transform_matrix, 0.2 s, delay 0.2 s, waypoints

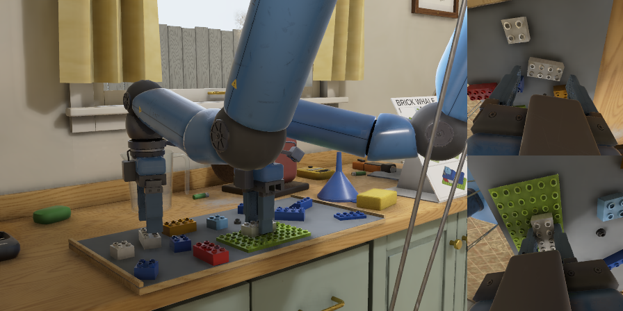R 459 6 36, 1 -1 -100, 100 1 1, 30. L 558 188 58, 0 0 -100, 95 -32 0, 80. Base. Camera -271 624 303, 79 -60 -14, -61 -79 -2
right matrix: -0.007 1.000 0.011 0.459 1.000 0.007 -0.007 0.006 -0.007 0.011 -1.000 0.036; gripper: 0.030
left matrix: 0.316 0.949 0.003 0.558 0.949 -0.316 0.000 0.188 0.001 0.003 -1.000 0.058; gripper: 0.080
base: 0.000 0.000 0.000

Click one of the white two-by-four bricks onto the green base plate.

right matrix: 0.005 1.000 -0.001 0.458 1.000 -0.005 0.001 0.006 0.001 -0.001 -1.000 0.035; gripper: 0.040
left matrix: 0.326 0.945 -0.004 0.561 0.945 -0.326 -0.004 0.188 -0.005 -0.003 -1.000 0.056
base: 0.000 0.000 0.001
